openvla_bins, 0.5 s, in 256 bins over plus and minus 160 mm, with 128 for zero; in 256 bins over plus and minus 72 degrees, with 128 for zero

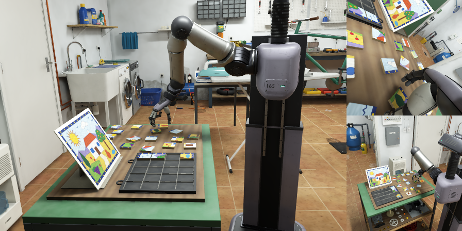R -55 36 1361, 5 96 28, -92 15 -35, 63, tips 13 1 105, 20 77 105, 5 77 105, -8 34 55. Base. Camera 1266, -4 -96 -27

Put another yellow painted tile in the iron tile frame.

130 128 188 128 155 137 202 128 128 128 128 128 128 128 128 128 128 128 128 128 128 128
